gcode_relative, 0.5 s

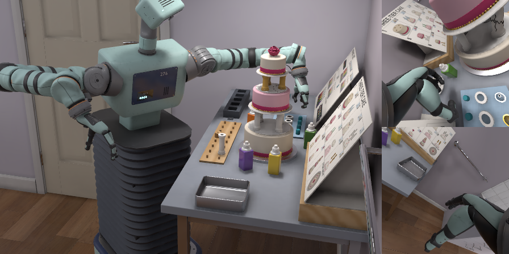R 492 -377 206, 0 -1 -100, 90 43 0, 81, tips 13 -10 103, 18 89 104, 3 90 105. L 381 502 130, -12 3 -99, -96 23 13, 27, tips 13 -11 92, 13 -65 92, 6 -36 62. Base. Camera 1698 -848 813, -78 50 -39, 54 84 0

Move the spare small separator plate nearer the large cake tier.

T1 G91 G1 X0.5 Y0.1 Z-0.2
T2 G91 G1 X98.6 Y40.3 Z-33.0 A0.9 B4.7 C-9.3 S16.3
T2 M100 (thumb) 0.3 -5.2 -0.5
T2 M100 (index) 0.5 4.1 -0.8
T2 M100 (middle) 0.0 0.0 -1.4
